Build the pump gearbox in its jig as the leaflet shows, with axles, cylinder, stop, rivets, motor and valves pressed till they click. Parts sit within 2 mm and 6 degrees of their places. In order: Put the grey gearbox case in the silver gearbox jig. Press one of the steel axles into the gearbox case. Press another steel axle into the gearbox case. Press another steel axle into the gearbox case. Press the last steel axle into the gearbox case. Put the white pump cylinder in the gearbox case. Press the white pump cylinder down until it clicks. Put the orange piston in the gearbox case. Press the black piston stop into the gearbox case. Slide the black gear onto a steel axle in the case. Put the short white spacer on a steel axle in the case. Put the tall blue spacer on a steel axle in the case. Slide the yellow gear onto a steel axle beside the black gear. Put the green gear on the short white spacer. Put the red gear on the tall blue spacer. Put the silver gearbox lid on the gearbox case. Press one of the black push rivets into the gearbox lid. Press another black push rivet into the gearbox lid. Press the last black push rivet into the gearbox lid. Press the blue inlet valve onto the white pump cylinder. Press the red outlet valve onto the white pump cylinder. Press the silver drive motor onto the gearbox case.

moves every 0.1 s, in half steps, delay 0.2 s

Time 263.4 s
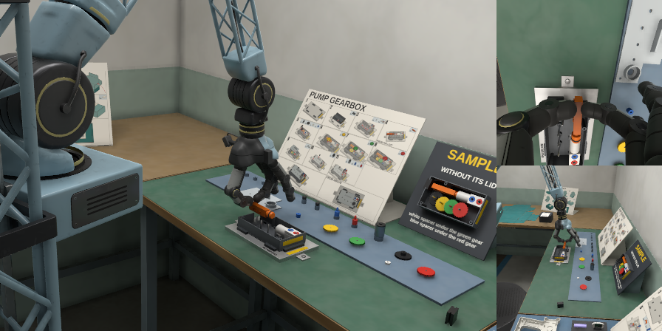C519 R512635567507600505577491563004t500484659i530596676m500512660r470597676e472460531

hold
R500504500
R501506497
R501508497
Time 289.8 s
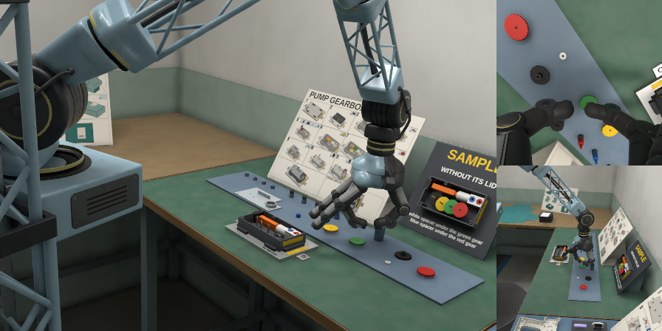C519 R580634536499600500400499498014t500480658i530624657m500517660r470624657e525484473

R556520479500478500500
R536520487499488498500
R516514492
R504504500501498497500
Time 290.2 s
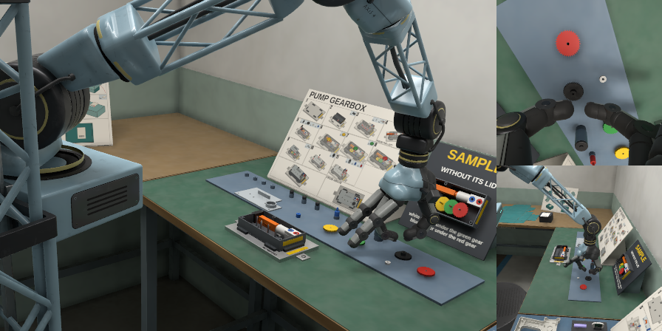C519 R594638529499600500403499478014t500480658i530624657m500517660r470624657e531494466

hold
hold
R501514502
R503526501
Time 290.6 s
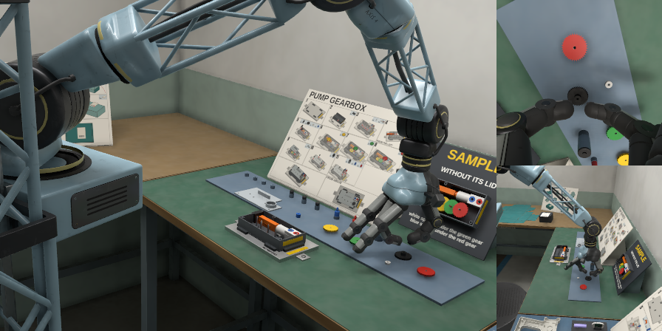C519 R596639529500600500403500476014t500480658i530624657m500517660r470624657e532496465

R503530501
R501522502
R499512503
hold
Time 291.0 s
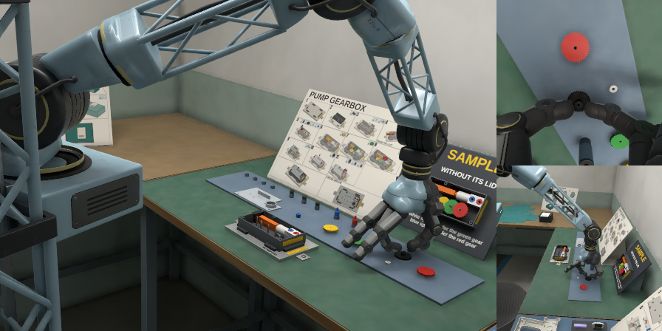C519 R596644529500600500403500476014t500480658i530624657m500517660r470624657e534499466

hold
R497500499
hold
hold
